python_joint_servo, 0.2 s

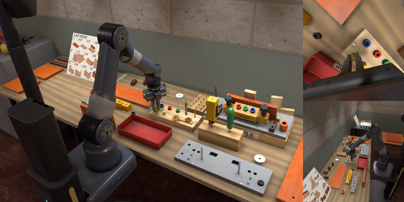R joints -1 35 98 0 47 120, 468 5 58, 0 0 -100, 87 -49 0, 13. Torso joints 440. Base. Camera -488 -740 899, 65 53 -55, 58 -81 -9
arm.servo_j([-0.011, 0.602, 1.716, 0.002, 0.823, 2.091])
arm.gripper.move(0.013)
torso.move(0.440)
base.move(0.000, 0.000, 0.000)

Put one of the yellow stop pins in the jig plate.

arm.servo_j([-0.004, 0.560, 1.710, 0.002, 0.871, 2.084])
arm.gripper.move(0.008)
